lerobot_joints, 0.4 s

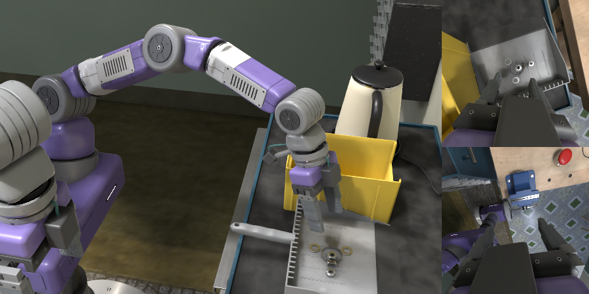R joints 17 -3 -2 87 -19 89 -19, 325 -400 298, 0 0 -100, 0 -100 0, 94. L joints -13 58 8 54 -26 54 -2, 657 -6 95, 32 -18 -93, -48 -88 1, 59. Torso joints 270. Camera 613 -734 779, -18 79 -59, 98 21 -1
{"right_j1.pos": 16.5, "right_j2.pos": -3.1, "right_j3.pos": -1.9, "right_j4.pos": 87.0, "right_j5.pos": -19.1, "right_j6.pos": 89.5, "right_j7.pos": -19.4, "right_grip.pos": 100, "left_j1.pos": -13.3, "left_j2.pos": 58.2, "left_j3.pos": 8.3, "left_j4.pos": 54.3, "left_j5.pos": -25.7, "left_j6.pos": 54.5, "left_j7.pos": -2.4, "left_grip.pos": 63, "t1.pos": 269.9}

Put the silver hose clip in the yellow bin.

{"right_j1.pos": 16.5, "right_j2.pos": -3.0, "right_j3.pos": -1.9, "right_j4.pos": 87.0, "right_j5.pos": -19.1, "right_j6.pos": 89.5, "right_j7.pos": -19.4, "right_grip.pos": 100, "left_j1.pos": -13.9, "left_j2.pos": 65.2, "left_j3.pos": 7.6, "left_j4.pos": 49.2, "left_j5.pos": -26.1, "left_j6.pos": 52.2, "left_j7.pos": -2.0, "left_grip.pos": 63, "t1.pos": 270.0}
